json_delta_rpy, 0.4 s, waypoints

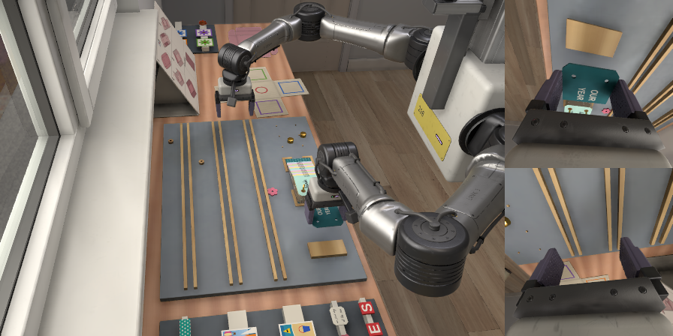R 581 -250 115, 0 0 -100, 100 5 0, 88. L 380 176 100, 0 0 -100, 100 8 0, 75. Base. Camera 638 891 894, -8 -74 -66, -100 8 3

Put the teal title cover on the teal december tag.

{"right": {"position": {"x": 0.0, "y": -0.2, "z": 0.0}, "rotation": {"roll": 0.1, "pitch": 0.0, "yaw": -0.2}}, "left": {"position": {"x": 4.7, "y": -112.2, "z": 1.1}, "rotation": {"roll": -0.2, "pitch": 0.4, "yaw": -0.9}, "grip": 0.74}, "base": {"forward": 0.0, "left": -0.1, "turn_left": 0.0}}
